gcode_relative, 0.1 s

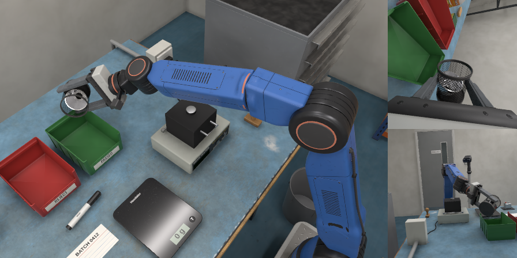R 1171 186 171, 74 53 -41, 39 15 91, 78. Camera 436 483 893, 39 -48 -78, -78 -63 0

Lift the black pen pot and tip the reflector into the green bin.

G91 G1 X0.0 Y-0.3 Z-1.0 A-0.2 B0.0 C0.1 S68.5
